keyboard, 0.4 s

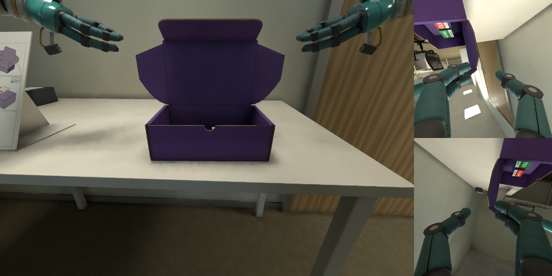R 236 -45 474, -88 35 31, -21 28 -94, 44, tips 0 -31 146, 12 30 147, -12 30 147. L -222 -46 476, 89 35 31, -22 -28 94, 45, tips 0 32 145, 12 -30 146, -12 -30 146. Base. Head 0 24. Camera 200, 0 41 91, 100 0 0

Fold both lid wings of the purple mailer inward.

R> d1 f48 w9 k17 e6 l8 L> f48 w9 k17 q5 j8
